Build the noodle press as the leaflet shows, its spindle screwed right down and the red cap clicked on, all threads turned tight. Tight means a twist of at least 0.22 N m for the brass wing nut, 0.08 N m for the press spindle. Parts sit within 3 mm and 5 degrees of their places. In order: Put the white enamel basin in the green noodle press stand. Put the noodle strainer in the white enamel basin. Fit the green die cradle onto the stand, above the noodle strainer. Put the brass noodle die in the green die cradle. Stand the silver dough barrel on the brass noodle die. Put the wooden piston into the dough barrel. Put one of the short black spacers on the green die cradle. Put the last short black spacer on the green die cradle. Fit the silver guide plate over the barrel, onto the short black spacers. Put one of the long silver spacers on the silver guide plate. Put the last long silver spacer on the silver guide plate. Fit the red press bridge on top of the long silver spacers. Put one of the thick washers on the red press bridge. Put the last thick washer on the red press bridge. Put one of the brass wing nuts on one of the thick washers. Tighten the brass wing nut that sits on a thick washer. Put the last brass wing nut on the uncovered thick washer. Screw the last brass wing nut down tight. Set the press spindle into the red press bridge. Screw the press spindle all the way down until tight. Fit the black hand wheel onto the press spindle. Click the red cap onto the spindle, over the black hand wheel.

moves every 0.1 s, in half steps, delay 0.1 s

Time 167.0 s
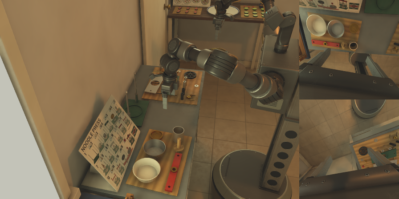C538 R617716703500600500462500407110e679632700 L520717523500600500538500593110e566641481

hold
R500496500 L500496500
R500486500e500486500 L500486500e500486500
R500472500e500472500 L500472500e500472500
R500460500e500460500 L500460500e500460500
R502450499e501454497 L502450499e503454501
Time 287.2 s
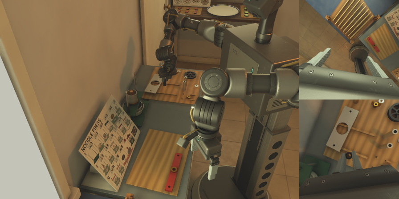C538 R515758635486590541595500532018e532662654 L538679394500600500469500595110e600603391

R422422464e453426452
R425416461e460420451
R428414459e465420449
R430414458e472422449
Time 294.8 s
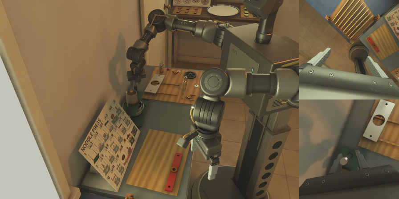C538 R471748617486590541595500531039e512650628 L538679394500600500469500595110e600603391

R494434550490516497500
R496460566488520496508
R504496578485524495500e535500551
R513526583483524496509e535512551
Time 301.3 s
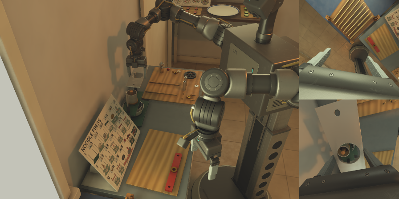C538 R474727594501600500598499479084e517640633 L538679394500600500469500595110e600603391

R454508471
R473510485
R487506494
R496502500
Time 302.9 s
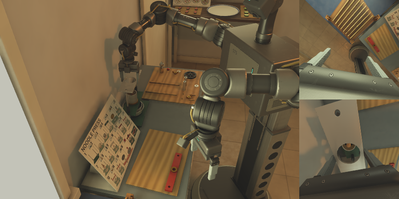C538 R467731590500600500598500480084e512642626 L538679394500600500469500595110e600603391

R503510501
R502510499
R500510500
R500510500
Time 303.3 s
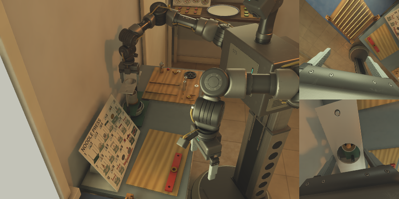C538 R467734590500600500598500480084e511644626 L538679394500600500469500595110e600603391

R500510500
R502508499
hold
hold
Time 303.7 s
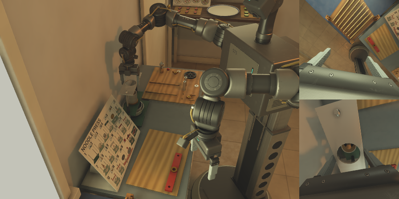C538 R467736590500600500598500480084e511645626 L538679394500600500469500595110e600603391

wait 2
R500516500
R500536500
R500558500
R500568500
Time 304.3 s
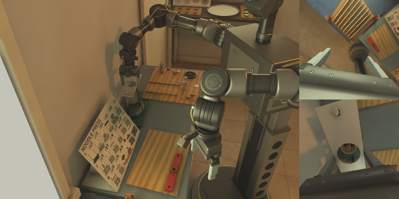C538 R467741590500600500598500480084e510649625 L538679394500600500469500595110e600603391

R503574501e490538487
R503570501
R502554499
R502536499
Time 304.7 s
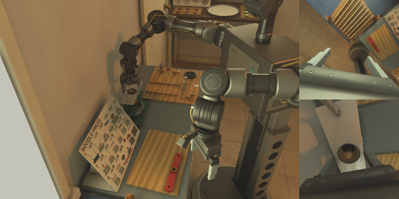C538 R467755590500600500598500480084e509656623 L538679394500600500469500595110e600603391

R500516500
hold
hold
hold
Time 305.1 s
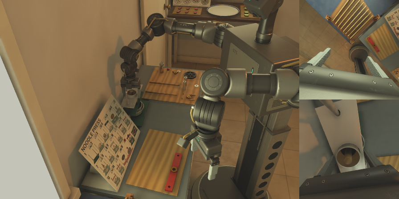C538 R467759590500600501598500480084e508658622 L538679394500600500469500595110e600603391

R500502500500500500512
hold
hold
hold
hold
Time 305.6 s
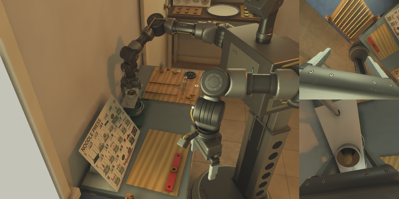C538 R467759590500600501598500480096e508658622 L538679394500600500469500595110e600603391

R500494500
R502486499
R503472501
R507460506
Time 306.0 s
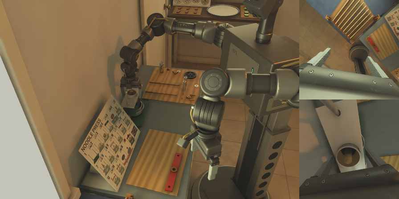C538 R467757590500600500598500480096e509656623 L538679394500600500469500595110e600603391

R516450513
R530446523499500498495
R549454537
R564470550500500500489e544480569
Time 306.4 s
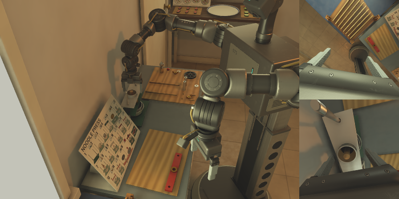C538 R470749592500600500598500480096e511652628 L538679394500600500469500595110e600603391

R579490560e554492578
R587506563500500500493e563504585
R592520565e565516580
R591524563499500498493
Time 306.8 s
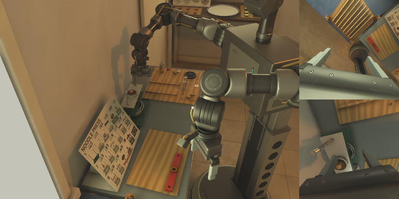C538 R487746605499600500598501480078e525651647 L538679394500600500469500595110e600603391

R594528564
R593530563499500498492
R595530562
R594528560500500500493
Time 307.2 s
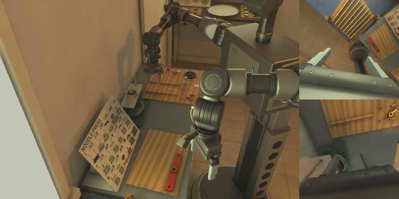C538 R505752617500600500598500480063e542657662 L538679394500600500469500595110e600603391

R592530561
R594530560500500500493
R594532560
R592530561500500500493
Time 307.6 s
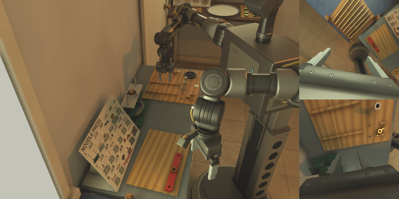C538 R524758629500600500598500480049e562663672 L538679394500600500469500595110e600603391

R592532561
R591532559500500500494
R586534555
R577532549
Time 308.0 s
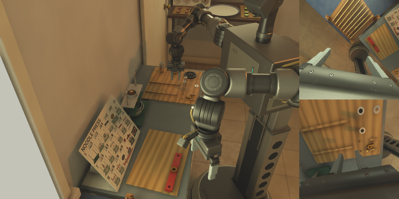C538 R543764641500600500598500480036e585665677 L538679394500600500469500595110e600603391

R560526539
R545522528
R528516517
R514510509
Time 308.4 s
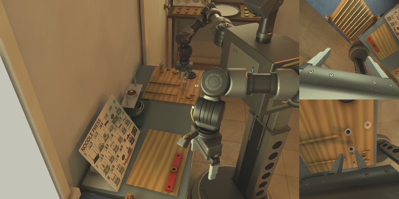C538 R553769648500600500598500480036e595665678 L538679394500600500469500595110e600603391

hold
hold
hold
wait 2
R500518500
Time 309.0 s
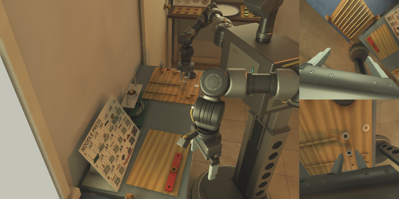C538 R555770649500600500598500480036e596665678 L538679394500600500469500595110e600603391

R499536498e464494501
R499544498e447492497
R499540498e447490497
R500524500
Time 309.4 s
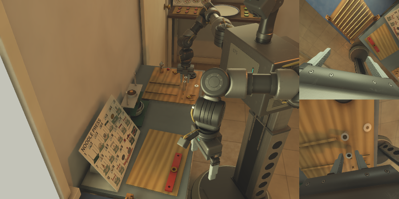C538 R555777649500600500598500480036e588664677 L538679394500600500469500595110e600603391

hold
R502500499500498500500
hold
hold
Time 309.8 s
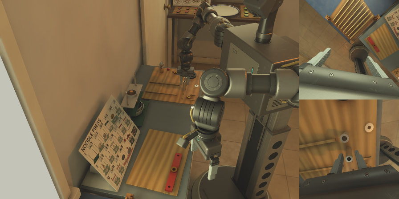C538 R555779649500600500598500481036e586663677 L538679394500600500470500595110e600603391

R498500501500500500464
hold
hold
hold
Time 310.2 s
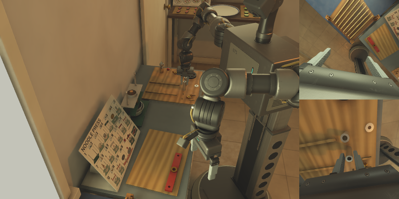C538 R555779649500600500598500481019e586663677 L538679394500600500469500595110e600603391

hold
hold
R500494500
R502486499e505490502
